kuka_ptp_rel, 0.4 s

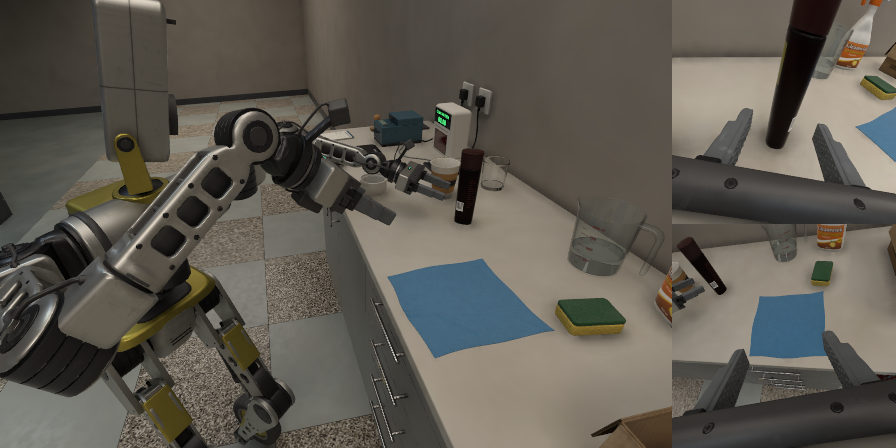R joints 101 13 -60 86 -96 73 18, 484 102 290, 40 68 -62, 86 -51 0, 78. L joints 88 112 -99 102 -75 5 -16, 428 608 87, 95 15 -26, 16 -99 0, 64. Torso joints 341. Camera 730 -335 550, -50 70 -51, 83 56 -4

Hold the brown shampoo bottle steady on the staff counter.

L: PTP_REL {A1 -4.31, A2 -4.14, A3 1.96, A4 -3.08, A5 -0.76, A6 -3.01, A7 2.05}
